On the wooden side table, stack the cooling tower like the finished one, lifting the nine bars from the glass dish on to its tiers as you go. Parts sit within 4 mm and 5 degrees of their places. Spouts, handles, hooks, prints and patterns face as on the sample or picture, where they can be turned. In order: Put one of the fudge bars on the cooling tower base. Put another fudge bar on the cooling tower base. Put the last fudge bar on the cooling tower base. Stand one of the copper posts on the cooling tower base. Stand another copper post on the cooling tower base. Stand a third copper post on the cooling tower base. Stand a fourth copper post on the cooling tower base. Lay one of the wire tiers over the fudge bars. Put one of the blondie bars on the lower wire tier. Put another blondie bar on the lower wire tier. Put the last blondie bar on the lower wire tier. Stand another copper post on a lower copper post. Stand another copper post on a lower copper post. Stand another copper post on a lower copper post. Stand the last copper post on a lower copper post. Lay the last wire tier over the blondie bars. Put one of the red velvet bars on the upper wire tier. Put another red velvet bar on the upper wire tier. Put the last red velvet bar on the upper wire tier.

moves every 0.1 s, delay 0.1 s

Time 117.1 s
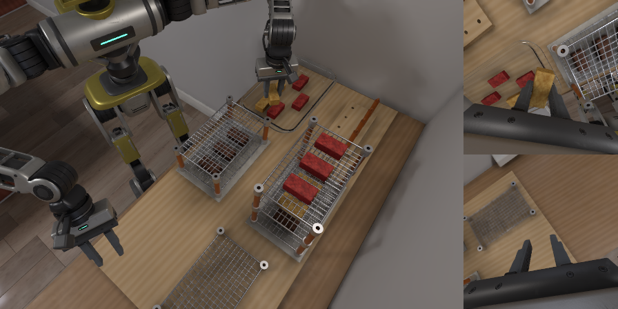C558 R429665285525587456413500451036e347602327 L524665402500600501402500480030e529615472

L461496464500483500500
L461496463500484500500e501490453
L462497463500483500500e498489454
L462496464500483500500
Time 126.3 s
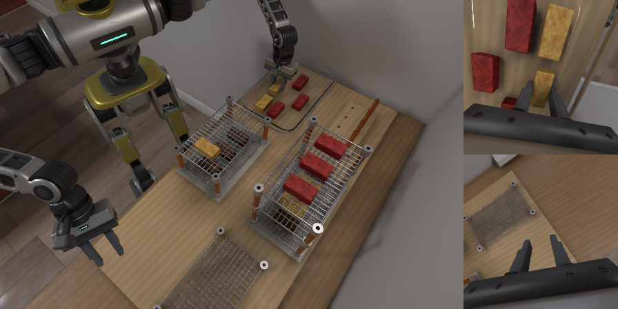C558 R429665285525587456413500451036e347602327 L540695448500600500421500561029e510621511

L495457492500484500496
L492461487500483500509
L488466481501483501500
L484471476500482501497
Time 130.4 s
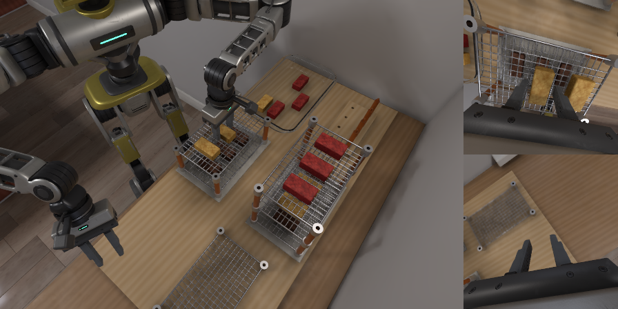C558 R429665284525587456413500451036e347602327 L490667376499600500438499422048e527613438

L508469513500512500500
L512479520500515500500
L516492525500517500497
L517502527500518500496
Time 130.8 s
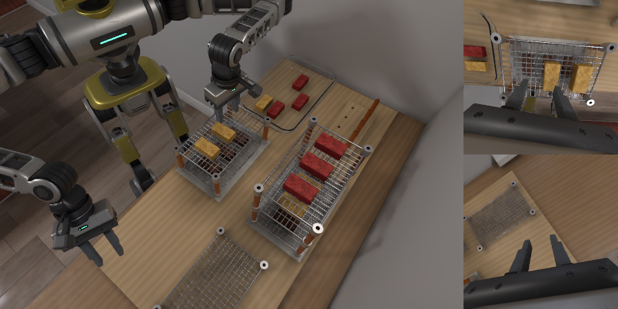C558 R429665284525587456413500451036e347602327 L496658384499600500422499437045e529610448

L517507527500518500500
L517509527501518500500
L517509527501517500500
L517509527500517499500
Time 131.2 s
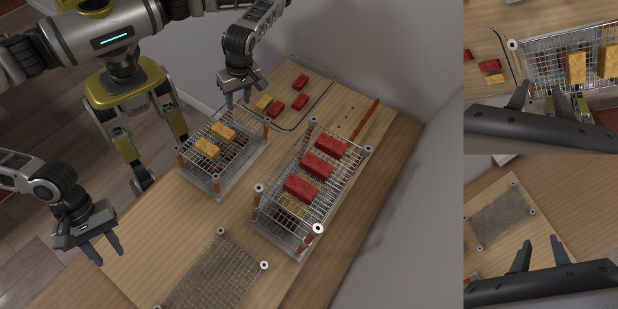C558 R429665284525587456413500451036e347602327 L503661396499600500408499461044e530614462

L517509527500518499500
L517509527500518500500
L517509527500518500500
L517509527500518500500
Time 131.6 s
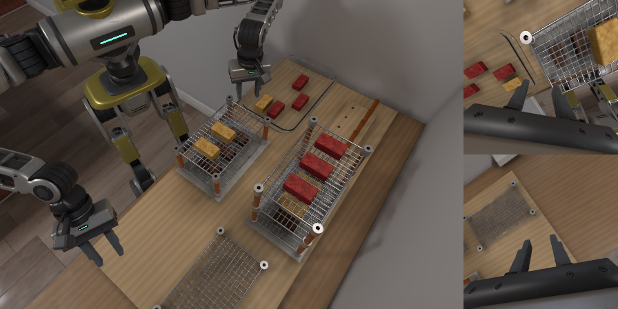C558 R429665284525587456413500451036e347602327 L510665406500600500401500484044e529616474

L517509526500518500500
L517509526501517500500
L517510526501517500500
L516514525500518500500
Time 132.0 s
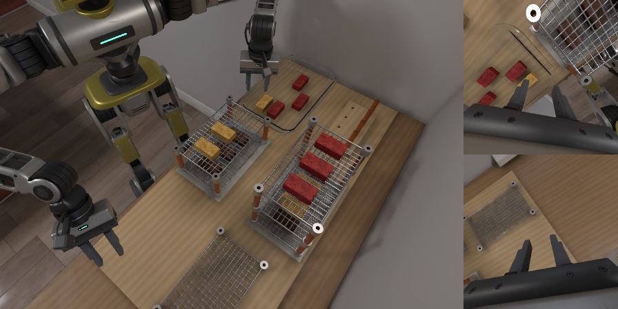C558 R429665284525587456413500451036e347602327 L519670419500600500401500514044e523618491

L514518523500518500500
L512521520500518499500
L511525516500518499500
L508529512500518500500
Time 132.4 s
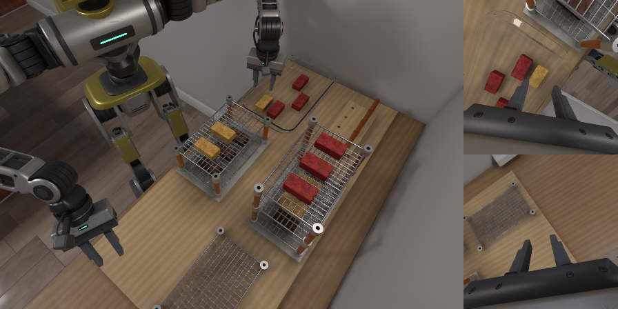C558 R429665285525587456413500451036e347602327 L525679428500600500409500541044e519619500

L506530508500517500500
L503527505500515500500
L501521502500512500500
L500511500
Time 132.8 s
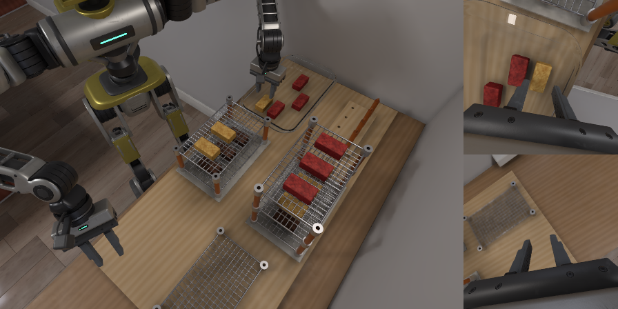C558 R429665285525587456413500451036e347602327 L526691431500600500420500561044e518620500

L500503500500502500500
L500500500
hold
L500501500
L500507499
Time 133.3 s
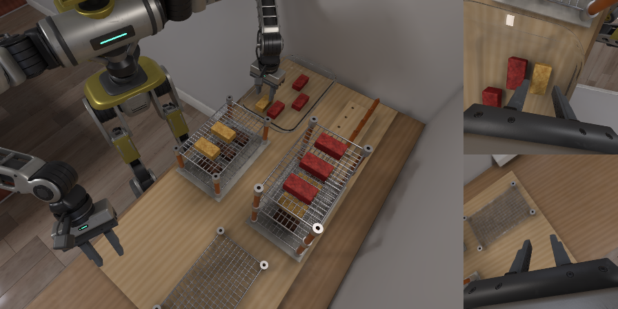C558 R429665284525587456413500451036e347602327 L526692431500600501422500562044e518620500

L500514499499500500500
L500516500
L500516500
L500515500
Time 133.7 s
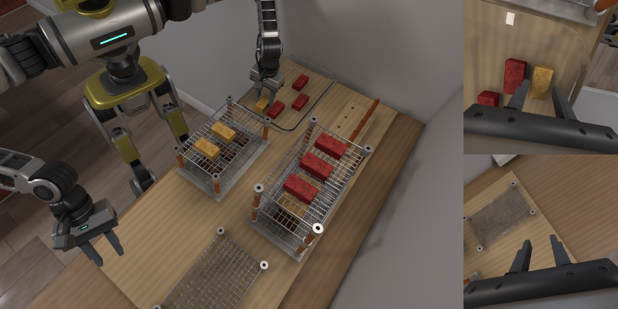C558 R429665285525587456413500451036e347602327 L526698431500600500422500562044e519620499

L500513500
L500507500
hold
hold
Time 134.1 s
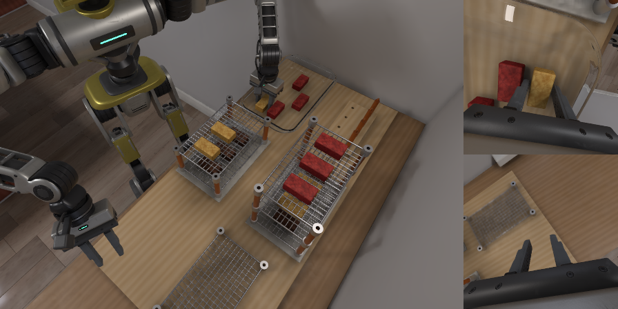C558 R429665284525587456413500451036e347602327 L526702431500600500422500562044e520621498

L500500500500500500497
L500500500500500500496
hold
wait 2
L500499500500500500497
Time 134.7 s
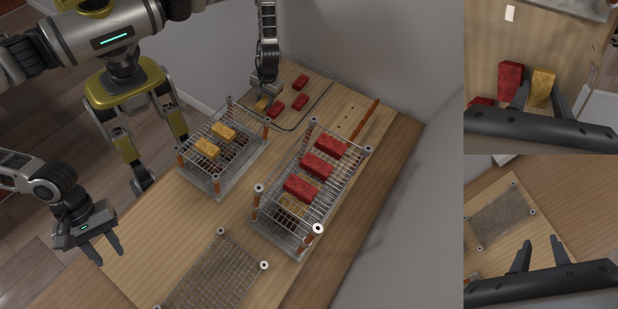C558 R429665284525587456413500451036e347602327 L526702431500600500422500562040e520621498

hold
L500500500500500500497
hold
hold
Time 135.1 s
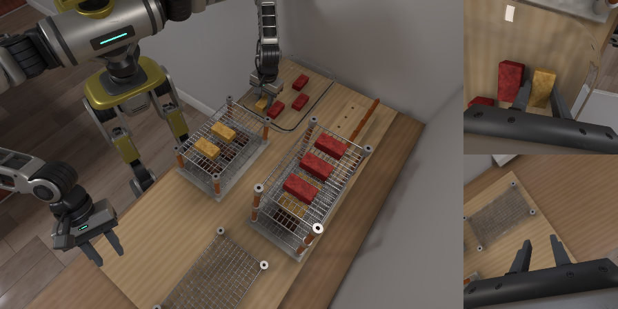C558 R429665284525587456413500451036e347602327 L526702431500600500422500562034e520621498

hold
L500500500500500500497
L500500500500500500496
hold
hold
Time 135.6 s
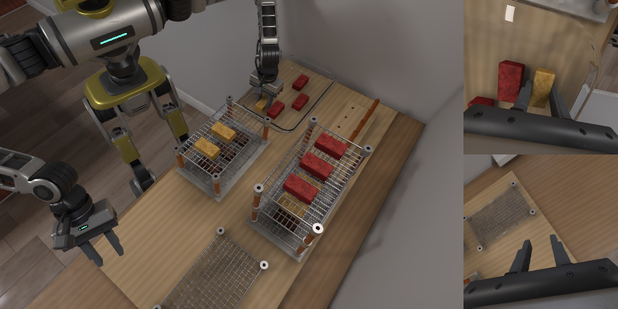C558 R429665284525587456413500451036e347602327 L526702431500600500422500562031e520621498

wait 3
L500489500
L500476500500498500500
L500467500500493500500
L500464499500488500500
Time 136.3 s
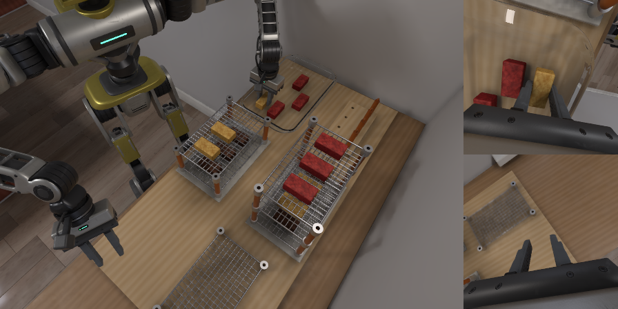C558 R429665284525587456413500451036e347602327 L526695431500600500420500560031e518620500

L499467498500485500500
L498471497500483500500
L498473497500482500500
L498473496501482500500
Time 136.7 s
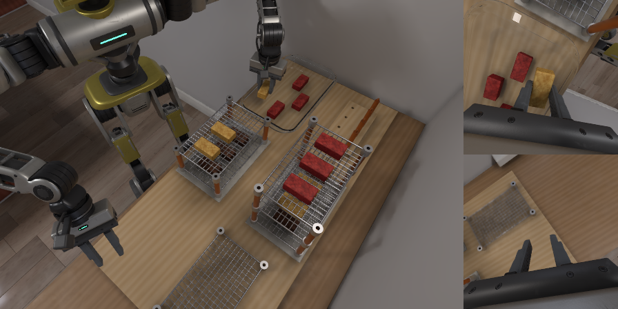C558 R429665284525587456413500451036e347602327 L526682430500600499409501542031e518619502

L496474494501483500500
L495475491500483500500
L493478487500482500500
L491481484500482500500
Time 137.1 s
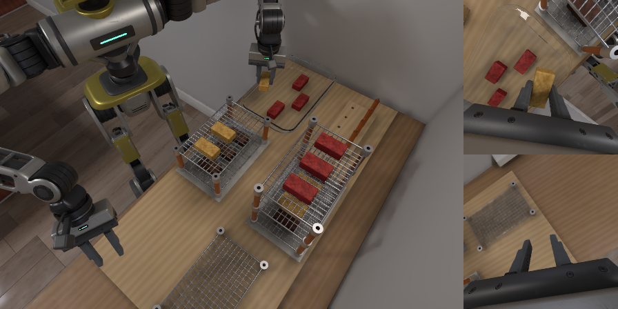C558 R429665285525587456413500451036e347602327 L524669427501600500401501513031e520618498

L488488480500483500500
L486495477500483500500
L486499476500482501500
L487500476500482501500
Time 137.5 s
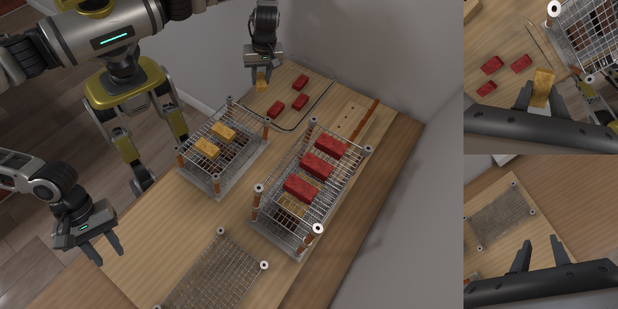C558 R429665285525587456413500451036e347602327 L519665419501600500401501489031e524619490

Re500500500 L486501476500482500500e510497473
L486501476500482500500
L486500476500482500500
L486501476500483500500
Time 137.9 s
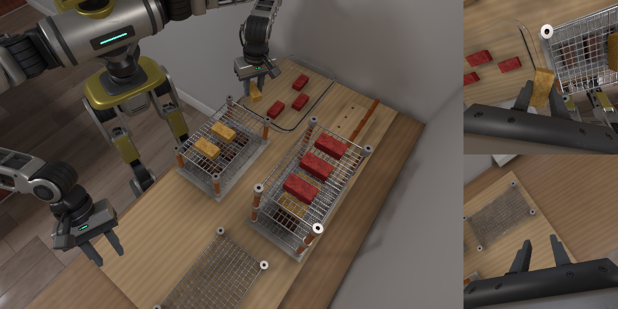C558 R429665284525587456413500451036e347602327 L512665407500600500409500459031e529618475

L486501476500483500500
L486501476500482500500
L486503477499482500500
L487505478499483500500
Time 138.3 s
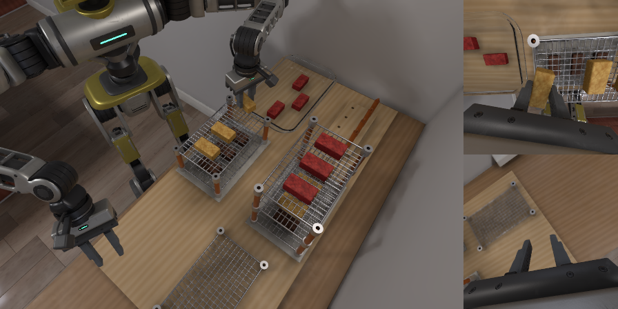C558 R429665284525587456413500451036e347602327 L506666396500600501423501436031e530618462

L490508482500485500500
L493510488500488500500
L497506495500493500500
L499502499
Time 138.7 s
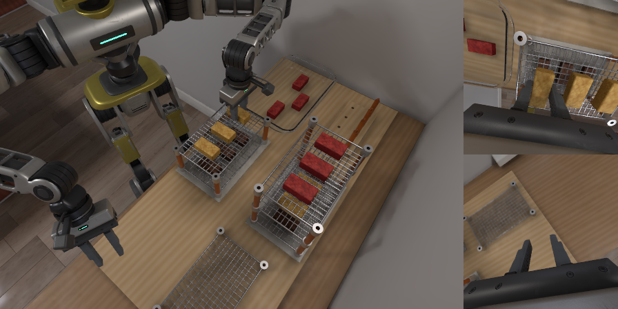C558 R429665284525587456413500451036e347602327 L501669389500600500438500422031e530619455

L500500500
hold
L500500500
L500503500
L500506500
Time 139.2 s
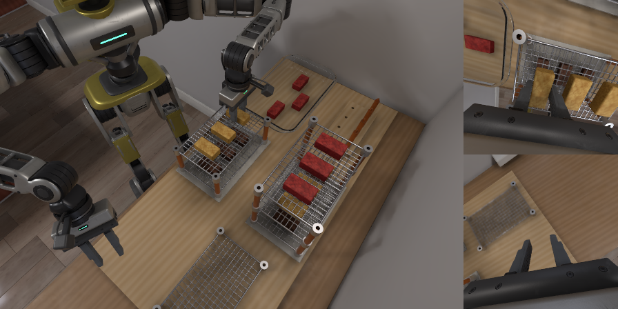C558 R429665284525587456413500451036e347602327 L501669389500600500438500421031e530620455

L500507501499501500500
L500506501
hold
L500501500500500500517
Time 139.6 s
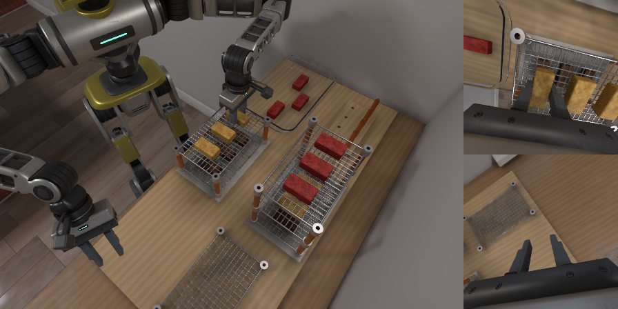C558 R429665285525587456413500451036e347602327 L501672389500600500438500422031e530621456

hold
hold
hold
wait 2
L500487500
